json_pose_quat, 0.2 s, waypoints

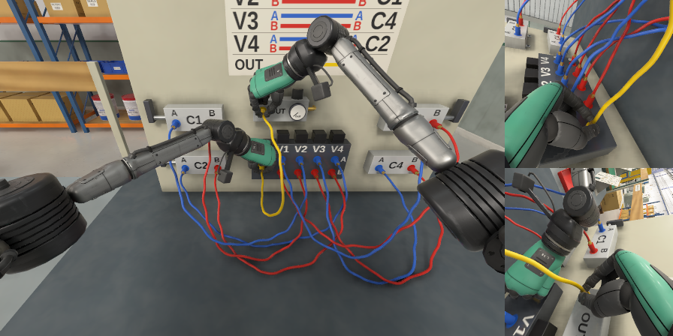R 666 -28 321, 56 1 -83, -2 100 0, 0, tips 16 39 124, 17 55 126, 6 43 67, -10 41 59, -21 40 53. L 668 -28 141, 56 -1 -83, 1 100 0, 0, tips 17 -39 124, 17 -55 126, 7 -44 67, -10 -40 59, -21 -40 53. Base. Head 0 28. Camera 125 0 498, 84 0 -54, 0 -100 0
{"right": {"position": [0.666, -0.028, 0.321], "rotation": [0.296, -0.009, 0.955, 0.003], "gripper": 0.000, "thumb": [0.016, 0.039, 0.124], "index": [0.017, 0.055, 0.126], "middle": [0.006, 0.043, 0.067], "ring": [-0.010, 0.041, 0.059], "little": [-0.021, 0.040, 0.053]}, "left": {"position": [0.668, -0.028, 0.141], "rotation": [0.292, 0.005, 0.956, -0.002], "gripper": 0.000, "thumb": [0.017, -0.039, 0.124], "index": [0.017, -0.055, 0.126], "middle": [0.007, -0.044, 0.067], "ring": [-0.010, -0.040, 0.059], "little": [-0.021, -0.040, 0.053]}, "base": [0.000, 0.000, 0.000], "head": [0.001, 0.481]}

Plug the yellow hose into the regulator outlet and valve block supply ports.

{"right": {"position": [0.668, -0.032, 0.321], "rotation": [0.294, -0.007, 0.956, 0.002], "thumb": [0.021, 0.076, 0.104], "index": [0.025, 0.017, 0.104], "middle": [0.007, 0.044, 0.063], "ring": [-0.010, 0.042, 0.057], "little": [-0.021, 0.041, 0.051]}, "left": {"position": [0.680, -0.024, 0.139], "rotation": [0.294, 0.001, 0.956, 0.001], "thumb": [0.021, -0.075, 0.104], "index": [0.024, -0.018, 0.103], "middle": [0.007, -0.045, 0.063], "ring": [-0.010, -0.042, 0.056], "little": [-0.021, -0.041, 0.052]}, "head": [-0.004, 0.481]}
